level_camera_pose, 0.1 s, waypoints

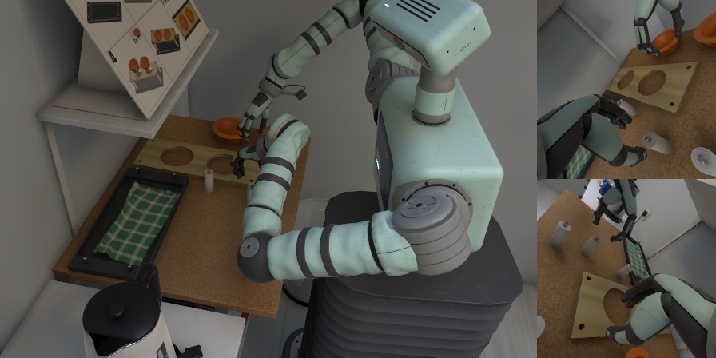R 15 777 1113, -5 100 -2, -72 -5 -70, 40, tips 13 13 104, 17 65 105, 3 66 105. L 11 774 922, 0 100 0, 84 0 -54, 40, tips 13 -13 104, 18 -65 105, 4 -66 105. Base. Camera 1692, 5 64 76, 100 -7 0
R504694528495600498428495430040t500500500i500500500m500500500 L503694481500600500584500446040t500500500i500500500m500500500 B500500500

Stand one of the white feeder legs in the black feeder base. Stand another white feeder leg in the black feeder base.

R524694527500600500444500417040 L505694481500600500584500446040t500501500
